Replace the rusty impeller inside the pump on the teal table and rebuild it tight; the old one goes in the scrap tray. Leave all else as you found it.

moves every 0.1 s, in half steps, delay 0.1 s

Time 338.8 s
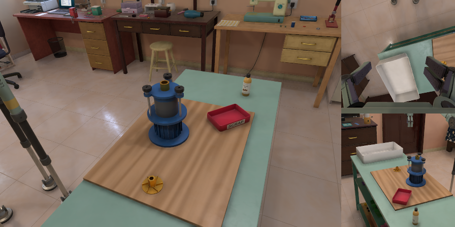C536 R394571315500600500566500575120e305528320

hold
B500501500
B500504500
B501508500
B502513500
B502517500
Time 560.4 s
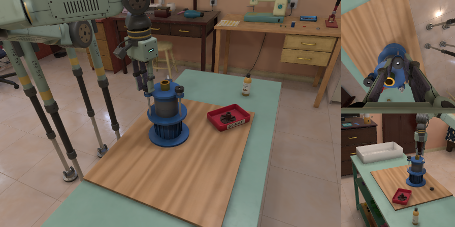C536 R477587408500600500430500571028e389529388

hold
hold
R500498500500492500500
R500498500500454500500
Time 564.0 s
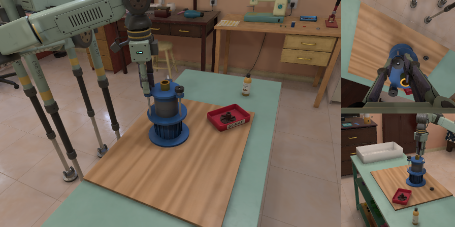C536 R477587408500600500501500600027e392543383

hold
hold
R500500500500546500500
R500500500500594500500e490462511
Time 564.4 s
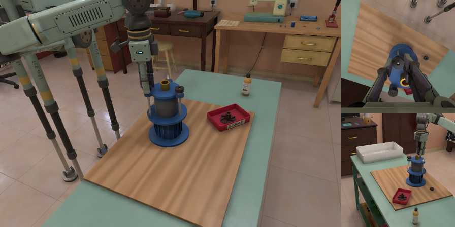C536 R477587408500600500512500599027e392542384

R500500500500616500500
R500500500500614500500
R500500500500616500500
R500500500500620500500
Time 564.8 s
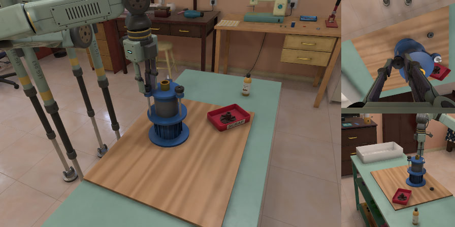C536 R477587408500600500582500558027e390533387

R500500500500618500500e499480508
R502500500500616500500e502494502
R502500500500618500500e502504498
R502500500500620500500e502498500
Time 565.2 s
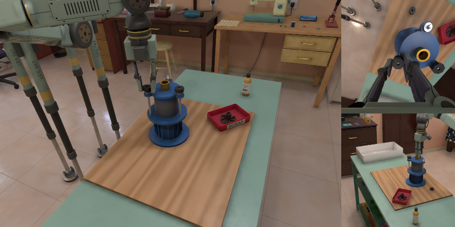C536 R477587408500600500597500477027e389530388

R502500500500618500500e502502498
R502500500500618500500e502496500
R502500500500616500500e502502498
R502500500500620500500e502494502
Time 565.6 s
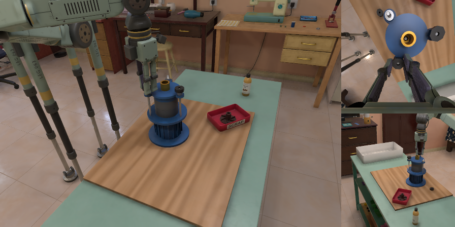C536 R477587408500600500556500417027e389530388

R502500500500618500500e502500500
R502500500500616500500e503508496
R502500500500618500500e503508496
R502500500500618500500e502504498
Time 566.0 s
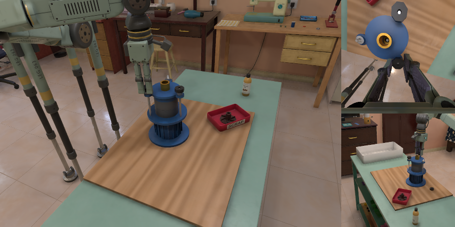C536 R477587408500600500475500403027e389531388

R502500500500618500500e500494502
R502502500500616500500e500498500
R502502500500616500500e500498500
R502502500500616500500e500504498
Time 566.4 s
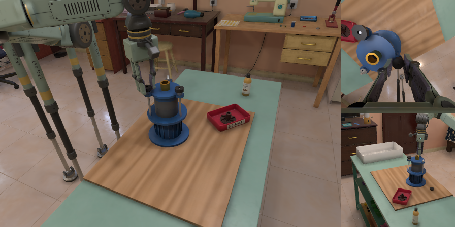C536 R477587408500600500407500463027e389530388

R500502500500618500500e500500500
R500502500500614500500e500502500
R500502500500618500500e500496502
R500502500500610500500
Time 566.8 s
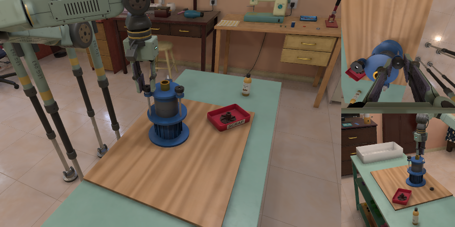C536 R477587408500600500411500546027e389530388

R500502500500570500500e499482508
R500502500500528500500
hold
R500500500500500500500
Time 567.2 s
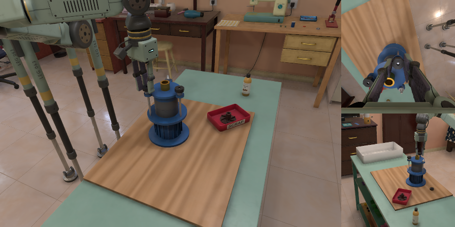C536 R477587408500600500430500571027e389528389

R500500500500500500510
hold
hold
hold
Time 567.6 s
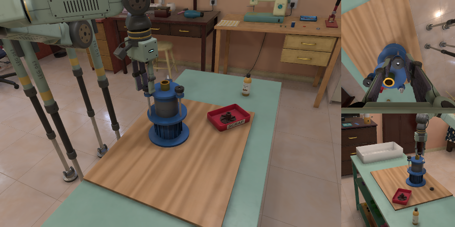C536 R477587408500600500430500571037e389528389

R500500500500492500500
R500500500500452500500
R500500500500410500500
R500502500500388500500
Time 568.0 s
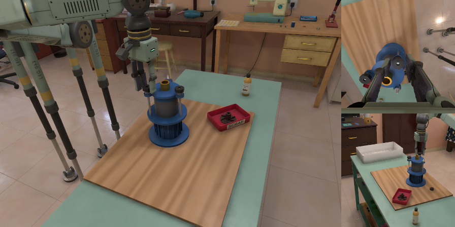C536 R477587408500600500411500545037e389531387

R502502500500384500500
R502500500500384500500e513548484
R500500500500384500500
R500500500500384500500e503512496
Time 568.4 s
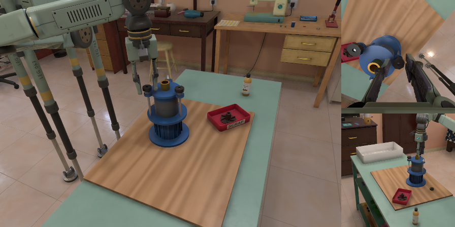C536 R477587408500600500407500463037e391541384

R500500500500384500500
R500500500500382500500e500492502
R500502500500382500500e500498500
R500500500500382500500e500498500
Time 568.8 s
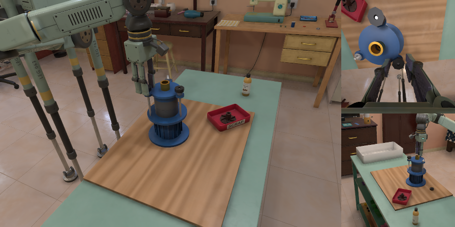C536 R477587408500600500456500410037e391541384

R500500500500382500500e500500500
R500500500500382500500e502506498
R500498500500382500500e498494502
R502500500500382500500
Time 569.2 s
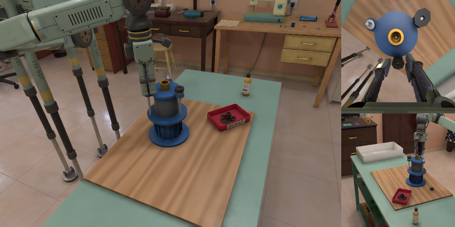C536 R477587408500600500547500412037e392541384

R500500500500382500500e498494502
R500500500500384500500e498500500
R500500500500382500500e498494502
R500500500500382500500e500502500
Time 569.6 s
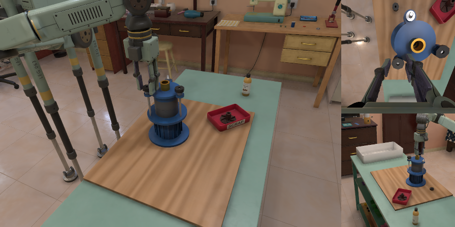C536 R477587408500600500598500478037e392541384

R500500500500384500500e500506498
R500500500500384500500e500498500
R500500500500386500500e502506498
R500500500500382500500e500494502
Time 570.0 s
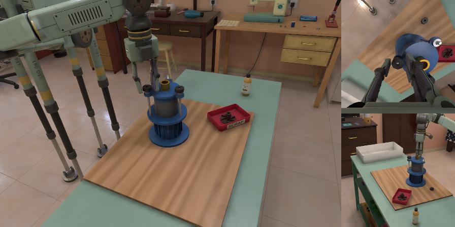C536 R477587408500600500582500557037e392541384

R500500500500382500500e502502500
R500500500500384500500
R502500500500390500463
R500500500500430500500
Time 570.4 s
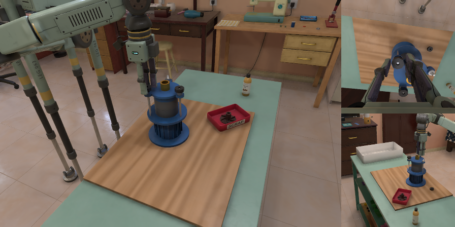C536 R478587408501600500522500598037e392543384

R500500500500472500500
hold
hold
hold
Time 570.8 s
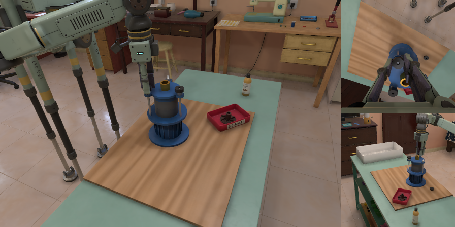C536 R478587408501600500501500600027e393547383

hold
hold
hold
hold
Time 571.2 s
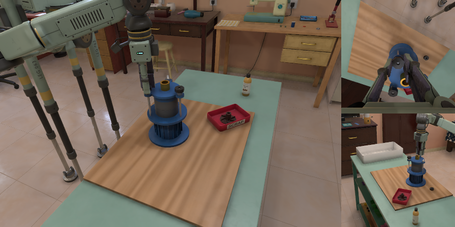C536 R478587408501600500501500600027e393546383

R500500500500546500500
R500500500500594500500
R500500500500618500500e490452513
R500500500500618500500
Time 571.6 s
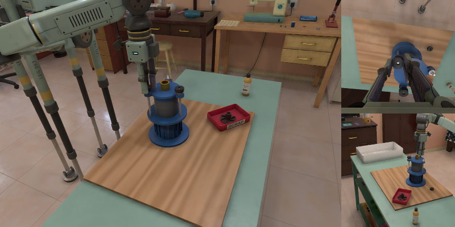C536 R478587408501600500542500591027e392544383

R500500502500616500500
R500500502500614500500
R500500502500618500500
R500500502500618500500e497478508
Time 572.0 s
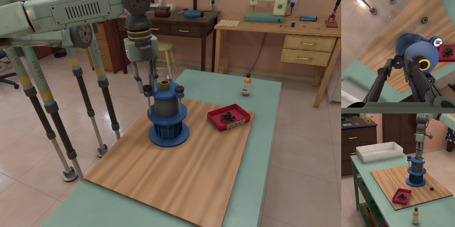C536 R477587408500600500598500518027e389532387

R500500502500616500500e499486506
R500500502500616500500e500504498
R500500502500618500500
R502500502500618500500e502502498
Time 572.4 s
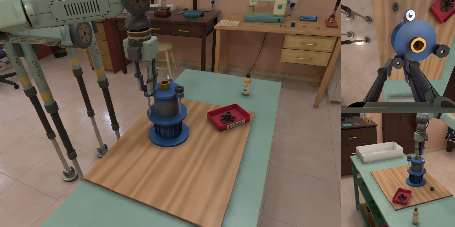C536 R477587408500600500579500439027e389530388

R502500502500618500500e500500500
R502500502500618500500e501510496
R502500502500616500500e500498500
R502500502500618500500e501506496
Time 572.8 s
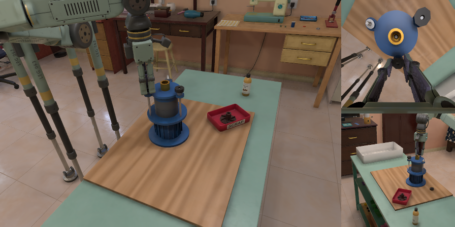C536 R477587408500600500517500401027e389530388

R502500500500618500500e500494502
R502502500500618500500e500504498
R502502500500616500500e500496502
R502502500500618500500e502504498
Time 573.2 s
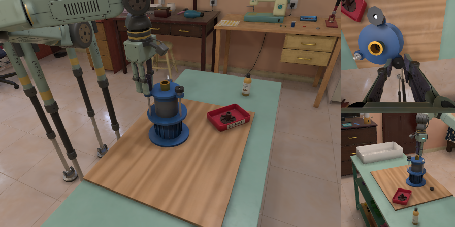C536 R477587408500600500430500429027e389530388

R502502500500618500500e500496502
R502502500500618500500e503508496
R502502500500616500500e500502498
R502502500500618500500e503508496
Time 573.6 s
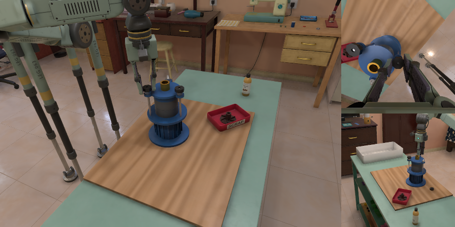C536 R477587408500600500400500506027e389530388

R500502500500616500500e499492504
R500502500500610500500
R500502500500572500500
hold
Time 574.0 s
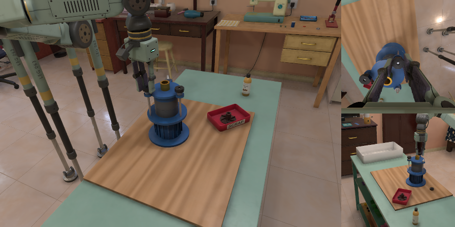C536 R478588408500600500426500567027e389528389

hold
hold
R500502500500500500510
hold
hold
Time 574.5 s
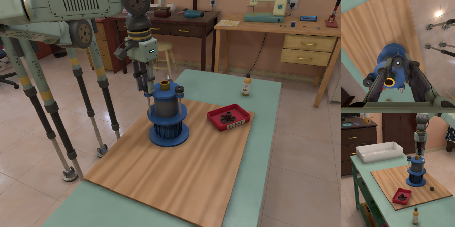C536 R478588408500600500430500571027e389526389

hold
R500498500
hold
R500500500500476500500
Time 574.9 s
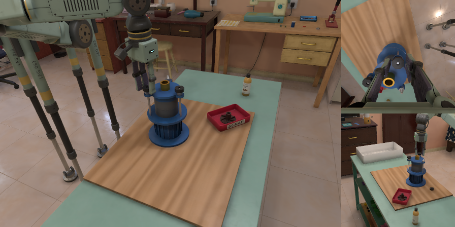C536 R478588408500600500430500571037e389526389

R500500500500434500500e504532487
R500500500500404500500
R500500500500394500500
R500500500500390500500
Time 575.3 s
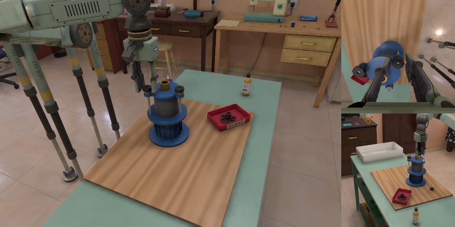C536 R477588408500600500404500529037e389531387

R500500500500390500500e511544486
R500500500500392500500
R500500500498392500500e507524493
R500500500498392500500e502504498
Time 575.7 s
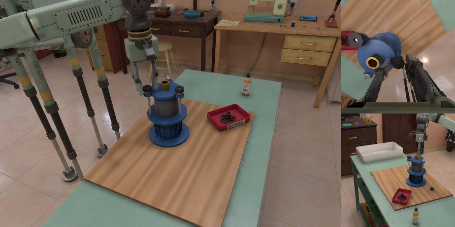C536 R477588408500600500416500445037e391541384

R500500500500390500500
R500500500500390500500e500494502
R502500500500390500500
R500500500500394500500e497488504
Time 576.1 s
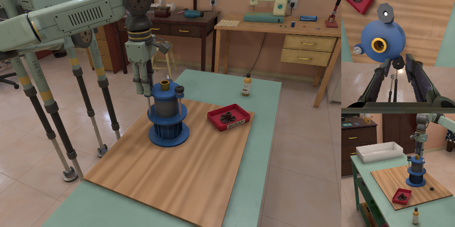C536 R477588408500600500472500404037e392541384

R500500500500394500500e498494502
R500500500500392500500
R500500500500392500500e500502500
R500500500500414500500
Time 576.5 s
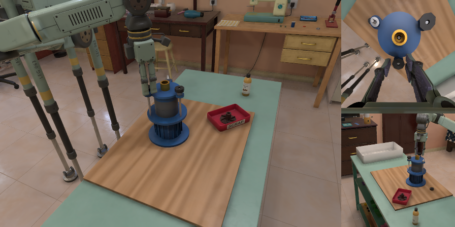C536 R478588408500600500548500412037e392542384

R498498500500458500500
R500500500
hold
R500500500500502500463
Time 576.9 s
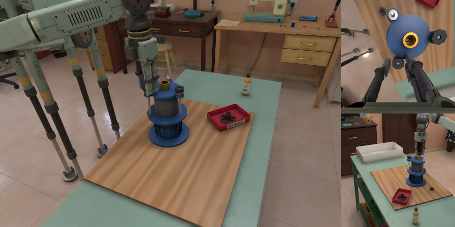C536 R477587408500600500571500429037e391542384

hold
hold
hold
hold
